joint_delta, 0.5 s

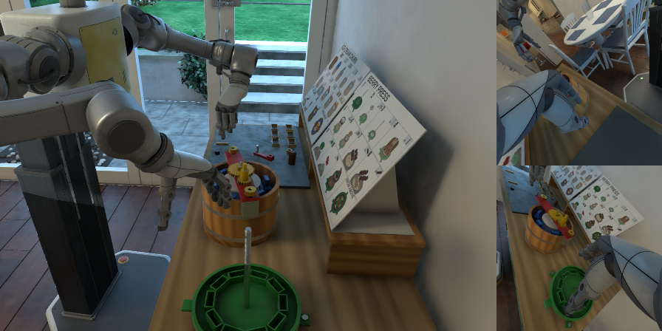R joints -11 89 12 131 98 -55 -11, 461 -408 1056, 0 0 -100, 68 73 0, 104, tips 9 -10 133, 25 112 135, 6 113 135, -11 113 131. L joints 47 53 -47 136 88 -69 -21, 433 78 995, 0 -2 -100, 23 97 -2, 18, tips 15 -27 134, 16 -75 136, 7 -47 80, -11 -43 71. Torso joints 773. Base. Camera 637 -931 1463, -11 86 -50, 99 14 2

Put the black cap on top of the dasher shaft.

R502501497499500500500500t500500500i500500500m500500500r500500500 L363650512487624484118499t500500500i500501500m500501500r500500500 B500500500
